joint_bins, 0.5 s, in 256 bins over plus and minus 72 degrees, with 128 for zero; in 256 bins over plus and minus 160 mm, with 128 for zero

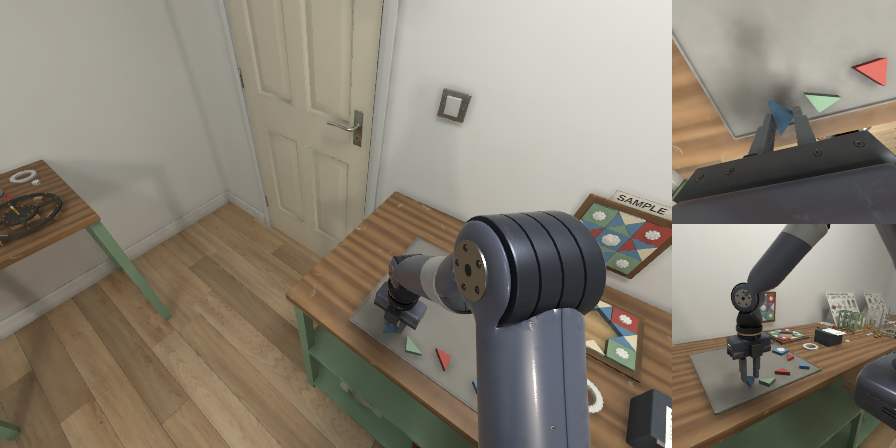R joints -46 50 89 0 41 44, 382 332 55, 1 0 -100, 4 -100 0, 27. Torso joints 541. Base. Camera 3 208 771, 55 46 -70, 65 -76 0

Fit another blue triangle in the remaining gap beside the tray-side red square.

153 127 128 128 129 103 52 128 128 128 128
